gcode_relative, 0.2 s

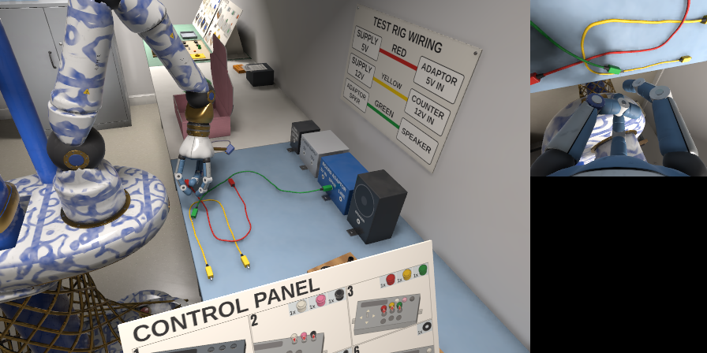R 302 4 77, -20 -35 -91, -42 -81 41, 21, tips 0 24 115, 14 8 146, -13 8 147. Base. Camera 230 -736 669, 28 75 -60, 95 -32 4

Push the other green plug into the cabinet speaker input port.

G91 G1 X1.8 Y5.5 Z-16.2 A-0.5 B-0.1 C2.5 S20.5
